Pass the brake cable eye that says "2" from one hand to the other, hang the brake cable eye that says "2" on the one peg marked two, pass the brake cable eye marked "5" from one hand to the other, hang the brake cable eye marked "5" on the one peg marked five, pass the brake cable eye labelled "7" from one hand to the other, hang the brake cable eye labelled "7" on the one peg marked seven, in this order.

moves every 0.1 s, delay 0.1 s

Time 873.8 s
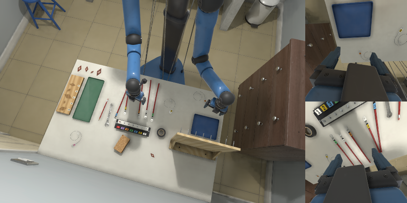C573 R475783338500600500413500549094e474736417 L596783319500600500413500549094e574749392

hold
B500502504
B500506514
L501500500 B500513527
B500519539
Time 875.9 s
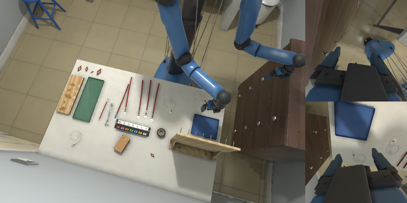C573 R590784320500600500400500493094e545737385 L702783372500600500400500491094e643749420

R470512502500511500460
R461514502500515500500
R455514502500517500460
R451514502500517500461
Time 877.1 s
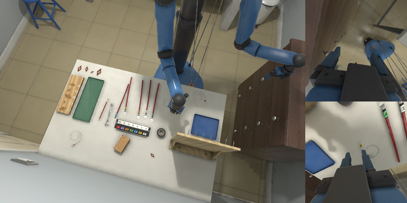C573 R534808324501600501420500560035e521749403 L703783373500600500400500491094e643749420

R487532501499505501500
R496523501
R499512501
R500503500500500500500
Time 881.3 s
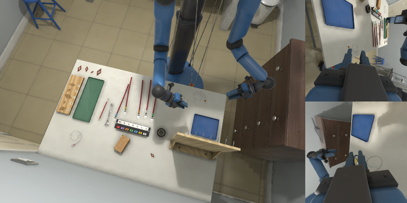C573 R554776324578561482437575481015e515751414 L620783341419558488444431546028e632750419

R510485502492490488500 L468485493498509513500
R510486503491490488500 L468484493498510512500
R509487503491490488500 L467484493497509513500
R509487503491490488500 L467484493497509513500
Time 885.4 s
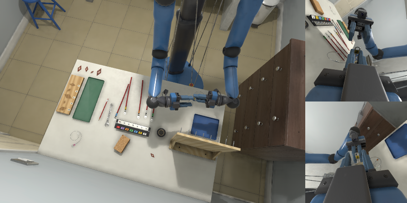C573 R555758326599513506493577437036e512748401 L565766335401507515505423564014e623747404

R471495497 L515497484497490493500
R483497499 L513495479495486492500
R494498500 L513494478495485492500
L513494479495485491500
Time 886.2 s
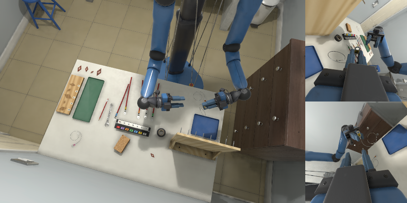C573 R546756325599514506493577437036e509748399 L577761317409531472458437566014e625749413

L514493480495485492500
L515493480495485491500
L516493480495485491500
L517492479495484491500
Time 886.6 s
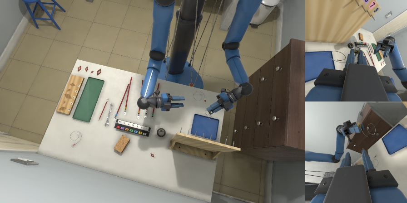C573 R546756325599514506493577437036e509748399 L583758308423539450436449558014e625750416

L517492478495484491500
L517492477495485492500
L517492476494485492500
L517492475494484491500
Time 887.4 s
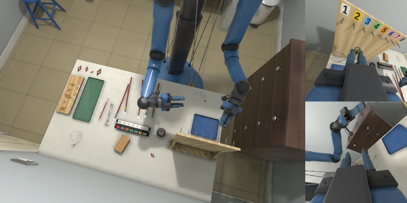C573 R546756325599514506493577437036e509748399 L597751283465542416407477528014e622748409

L499499470498495497500
L497501481
L498501493
hold
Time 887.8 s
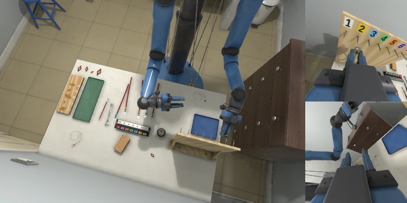C573 R546756325599514506493577437036e509748399 L596751274470541414405480524014e621746402

hold
hold
hold
hold
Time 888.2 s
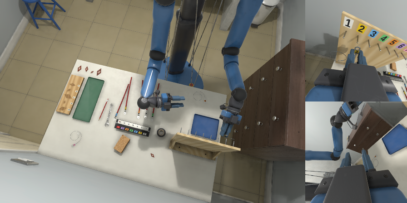C573 R546756325599514506493577437036e509748399 L596751274470541414405480524014e621746402

hold
L500499496499500500500
L500498493497499500500
L500498492497499500500
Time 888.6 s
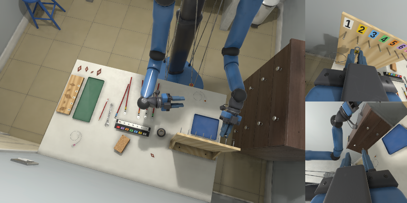C573 R546756325599514506493577437036e509748399 L596751273470539413405480524014e621745401

L499499491497500500500
L498499490
L498501490
L498500494
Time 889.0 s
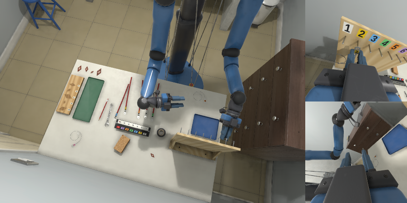C573 R546756325599514506493577437036e509748399 L595751268470537412405481524014e620744398

hold
hold
hold
hold
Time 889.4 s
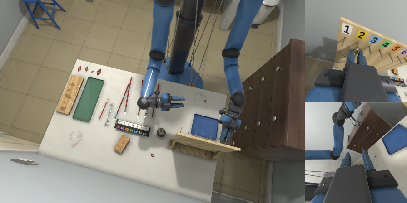C573 R546756325599514506493577437036e509748399 L595751268470537412405481524014e620744398

hold
R505504500501501503500 L499501495
R510508501502503507500 L498501490
R516512502503505511500 L498501490
R521517502505506514500 L499502493500500500524
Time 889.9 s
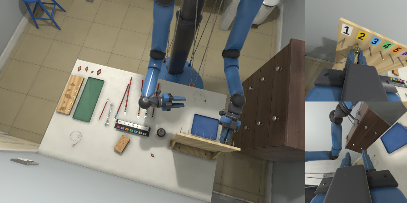C573 R549759325598521503486578439036e511749402 L594751265470537412405481524014e620742395

R523519503505506515500 L499500496
R523519505505506516500
R522519506506506516500 L500500501
R521520506506506516500
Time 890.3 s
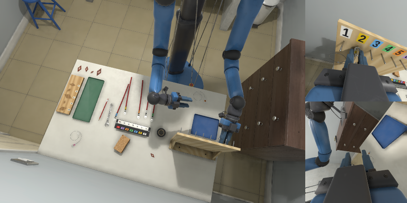C573 R560767327590543498462576448036e515750408 L594752263470537412405481524032e620742394

R521520506506506517500
R521520506506506517500
R520519506505506516500
R520519507505506516500 L501500502
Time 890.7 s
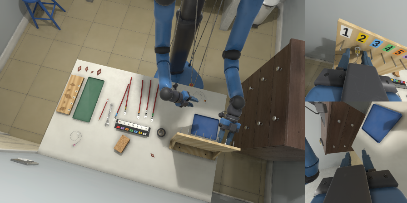C573 R569776329576565495439568459036e518751411 L594752264470537412405481524038e620742394

R520520507505506517500 L503501510
R520520507505507517500 L506501521
R520520507504507516500 L510500534500502500500
R520520508504507516500 L513499543499505500500
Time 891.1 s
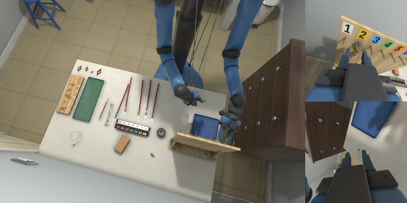C573 R578786332557582494420553472036e522751411 L596752270470537412405481525038e621746402

R521520508504507516500 L515493538498510500500
R521520508504508516500 L515487526497514500500
R521520508504508516500 L513484508497517500500
R521521509504507516500 L510484494497517500500
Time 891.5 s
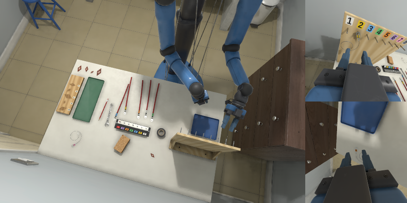C573 R587795336534594495407533485036e529749406 L603749285456535417410482540038e626748409

R520521510503507516500 L508487494497514500500
R519521511503507516500 L506491500497510500500
R516528512503507515500 L503494503498505500500
R513534512503506512500
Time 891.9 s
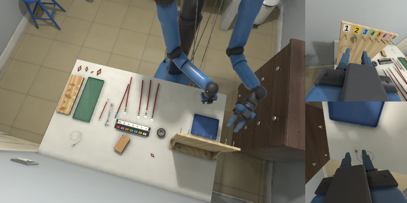C573 R596805340509600498400509496036e540745401 L606744283441531425419484557038e629746403

R507531508502503507500
R502523502
R500513500500500500500
hold
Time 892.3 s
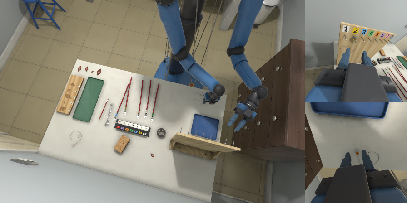C573 R599818342500600500400500501036e544743398 L606743283441531426420484557038e629746403

hold
hold
hold
hold
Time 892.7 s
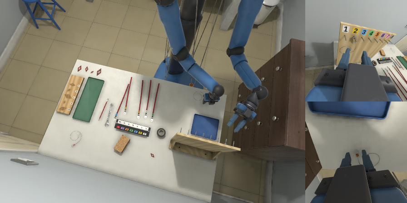C573 R599818342500600500400500501036e544743398 L606743283441531426420484557038e629746403

R499509500
R499517500
R499518500500501499500
R500514499499501499473
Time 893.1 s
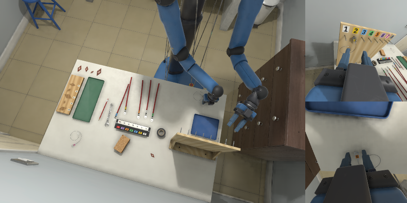C573 R599823342500600500400500501036e545743397 L606743283441531426420484557038e629746403

R500508500
R500503500
hold
hold
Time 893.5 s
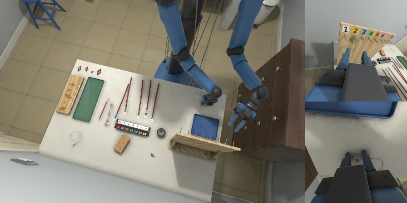C573 R598825342500600500400500502024e545742397 L606743283441531426420484557038e629746403

R501503500
R501503500500500500500
hold
R500503500500500500494
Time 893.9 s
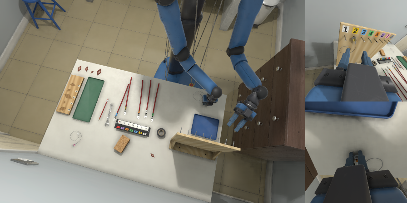C573 R599825342500600500400500502015e546742397 L606743283441531426420484557038e629746403

hold
hold
R500492500 L499498500500502501490
R500480500499499499500 L498497501501504502500
R500465496499498497500 L497494503501506503500
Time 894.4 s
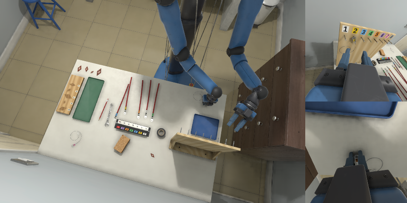C573 R599823342500600500400500501015e544743398 L606743283439531427421483559038e629746402

R498455491498496495500 L495492506501507504500
R497452485497492491500 L495491507502509505500
R495455481496490488500 L496491507503510506500
R495456479495489487500 L498490507503511507500
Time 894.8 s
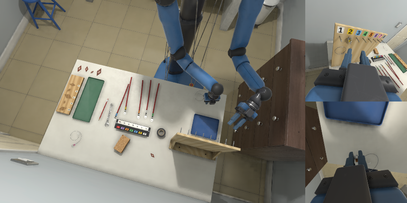C573 R598804337512599496401511492015e538746400 L604740286429528436430477567028e631744399

R495457479494489487500 L499491507502511506500
R495457479494489486500 L501491506502511506500
R495457480494489486500 L501491507503511506500
R494457481494489486500 L501490508503510506500
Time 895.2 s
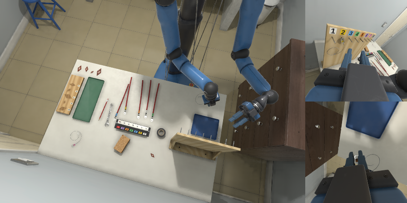C573 R596785328533594491408530474015e533746399 L604736289417523449445467577028e634741393

R494457481494489486500 L501490509502510507500
R494457481494489486500 L501490509502511507500
R495458482493489487500 L501489508502511506500
R495458482493489487500 L501489508502511506500
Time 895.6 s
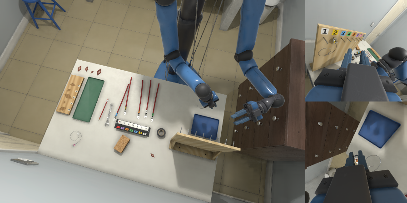C573 R593766320554584489422544456015e531745394 L604731293408516464461460583028e637738388

R494458483494489486500 L500489508502510506500
R493458484494489486500 L498489508502510506500
R493458484493490487500 L497488509502511506500
R492458485493490487500 L495488509502511507500
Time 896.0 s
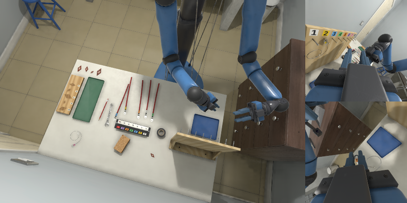C573 R590747313571570492441553439015e528741385 L604726296402508480479454586028e639734383

R492458485493489487500 L492489508502511507500
R492457485493489486500 L490489508502511506500
R491456486493489486500 L488489508502510506500
R490457487493489487500 L482489509502510506500
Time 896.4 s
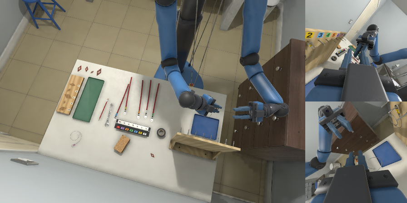C573 R586728306585553498463555425015e525736375 L600721300400498496498450587028e639730378

R491459488494490488500 L477490509502511506500
R493467491495493490500 L475491508502508504500
R495477494497495493500 L475493506501505502500
R497488498499497496500 L480496504
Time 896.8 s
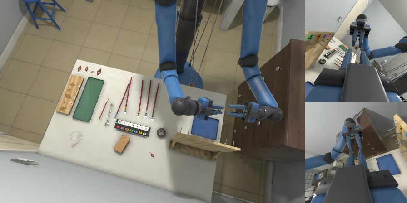C573 R583712301592539505483552416015e522729366 L590717303401491509513448584028e634729376

L487497502500501501500
L493499502
hold
R501500500
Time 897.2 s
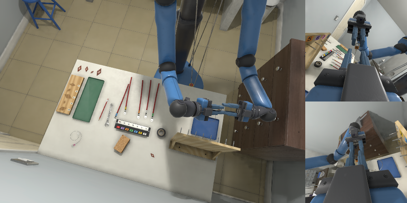C573 R582710301593537507485552416015e522729366 L585717304401490511515448584028e632730377

hold
L499499500
L493499502501499501500
L486500503502498502500
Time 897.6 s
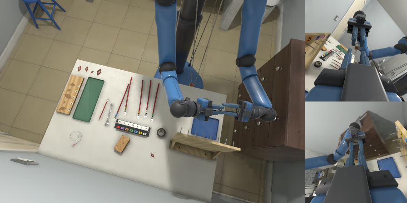C573 R582710301593537507485552416015e522729366 L585716304401489511515448584028e632730377

L482499503
L483498502500500501481
hold
hold
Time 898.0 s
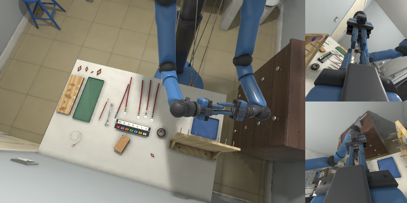C573 R582710301593537507485552416015e522729366 L578716305401487510515447584028e629732379

hold
L501500501
hold
hold
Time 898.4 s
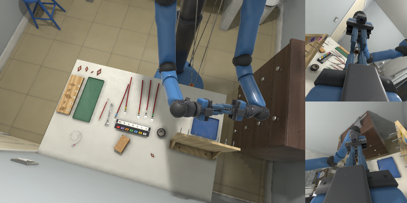C573 R582710301593537507485552416015e522729366 L578716305401487509515447584014e629732379

L500500500500500500494
L500500500
hold
hold
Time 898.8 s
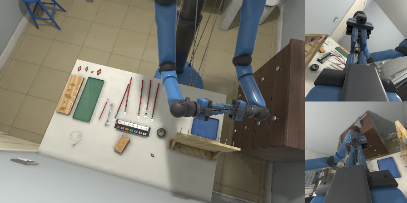C573 R582710301593537507485552416015e522729366 L578716305401487510515447584014e629732379

R500499501500500500521
hold
hold
hold
hold
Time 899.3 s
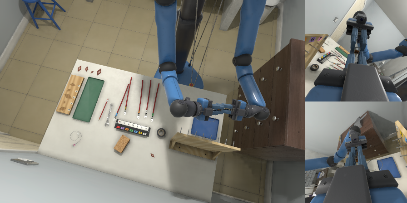C573 R582710301593537507485552416030e522729366 L578716305401487510515447584014e629732379

hold
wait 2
R497498499
R493494498
R488490496 L503502500500499499500
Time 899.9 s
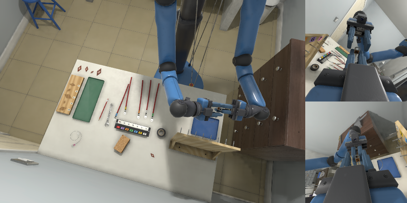C573 R581709300593537507485552416036e521728365 L578716305401487509515447584014e629732379

R483487495 L508506500500497498500
R482488495 L508509499501494496500
R485491498 L502511497501489493500
R490494500 L497512497500486491500
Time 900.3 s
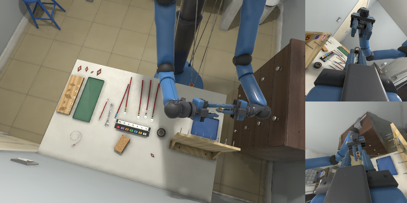C573 R574705298593537507485552416036e518726362 L581719304400492502506446584014e630735383

L494514498500485491500
L492515499501484491500
R500500500 L492515500501484491500
L492516500500484491500
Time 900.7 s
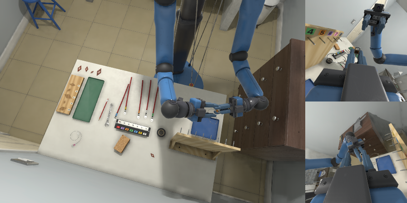C573 R573704299593537507485552416036e517726362 L578726304402506479479446582014e627742395

L492516501500484490500
L494515502501484490500
L495514502501484491500
L496514501500485491500
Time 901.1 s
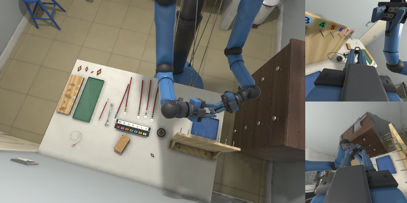C573 R573704298593537507485552416036e517725362 L575733304413521456452451573014e624747407

L497514499500485491500
L498514497500484491500
L499514496500484491500
L500514493500484491500
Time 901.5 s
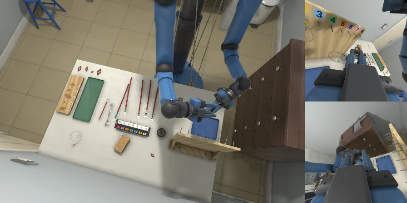C573 R573704298593537507485552416036e517725362 L574739303429532437430459558014e622750415

L500514490500484491500
L499514485499484491500
L497514481499484491500
L494513474499485491500
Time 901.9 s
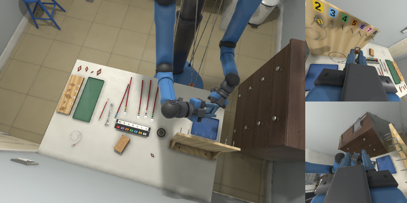C573 R573704299593537507485552416036e517725362 L573746298451539422413470540014e619750416

L490512466498487492500
L489509465498491494500
L491506471499495497500
L495503481
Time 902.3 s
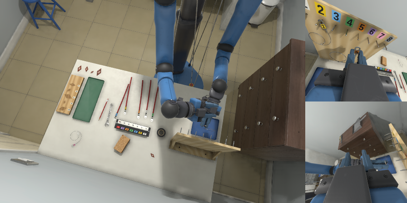C573 R573704298593537507485552416036e517726362 L569750284469541414405481525014e613746406

hold
hold
L501499501
hold
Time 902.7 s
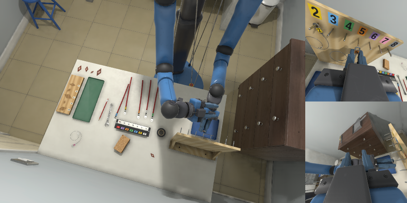C573 R573704298593537507485552416036e517726362 L568751281470541414405481524014e612746404

hold
hold
hold
L498500498
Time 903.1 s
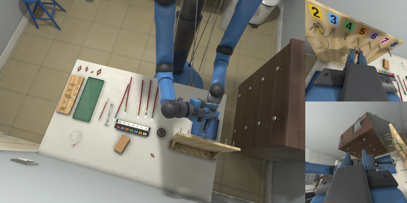C573 R573704298593537507485552416036e517726362 L568751280470541414405481524014e612746404

L497500495500500501500
L496500491
L497501490
L498500493
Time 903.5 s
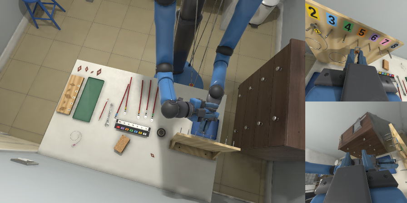C573 R573704299593537507485552416036e517725362 L566751277469541414405480524014e611744401

hold
hold
hold
hold
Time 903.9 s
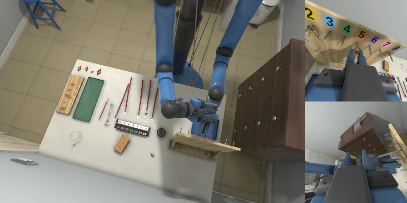C573 R573704298593537507485552416036e517725362 L566751276469541414405480524014e611744400

hold
L499500495
L498500491
L498501491
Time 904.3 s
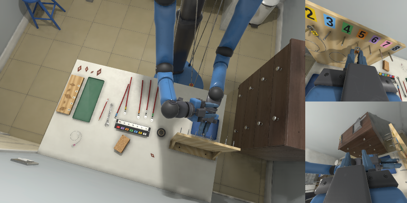C573 R573704299593537507485552416036e517725362 L566751275469541414405480524014e610743399

L498501493500500500524
hold
hold
hold
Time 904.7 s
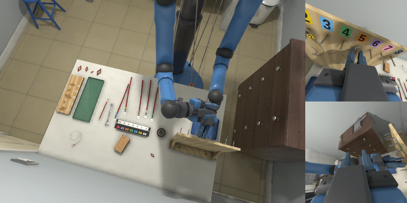C573 R573704298593537507485552416036e517725362 L565752272469541414405480524014e610742397

hold
L500500500
L500500501
L502501508
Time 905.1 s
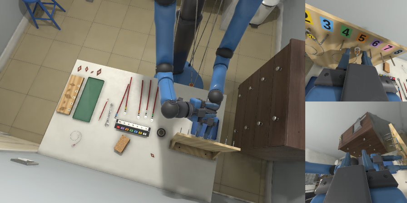C573 R573704298593537507485552416036e517725362 L565752272469541414405480524038e610742397

L504501517
L508501528499501500500
L511499536499502500500
L513492539499505500500
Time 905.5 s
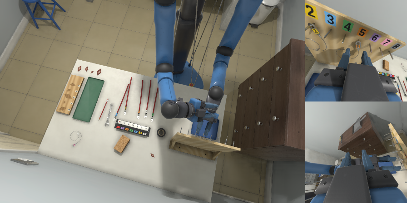C573 R572704298593537507485552416036e517726362 L568752282469540414405480525038e614747408

L514483538498508500500
L515475529497512500500
L514469519497515500500
L512468512497515500500
